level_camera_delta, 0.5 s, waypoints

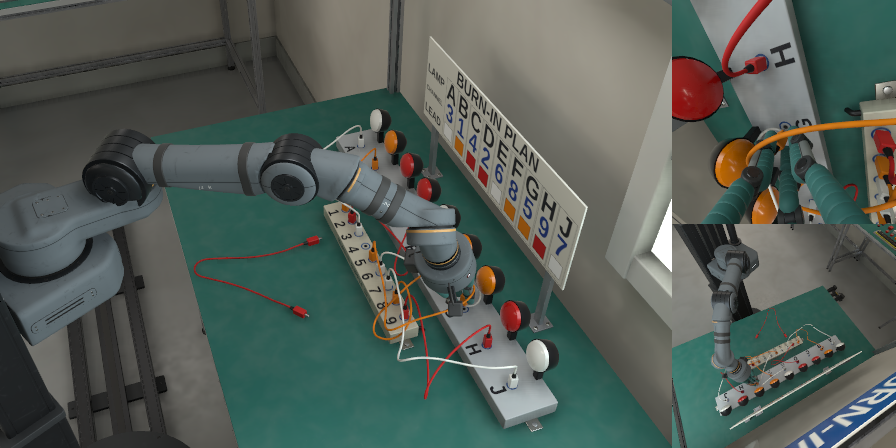R 224 1073 939, 29 91 29, -64 41 -66, 17. Base. Camera 1945, -1 68 73, 100 2 0

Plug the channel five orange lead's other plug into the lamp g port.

R503500498501471499491 B500500500
